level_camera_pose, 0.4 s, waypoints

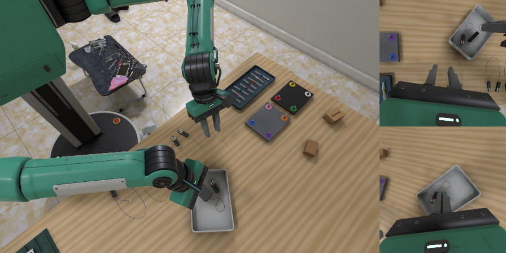R 44 611 142, 54 84 -9, -39 15 -91, 2. L 63 579 331, 21 92 -34, -85 0 -53, 28. Camera 691, -1 86 51, 100 1 0
R511653285554584491461515409002 L516645333521592466415500447028

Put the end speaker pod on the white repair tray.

R515662277556581481464504407000
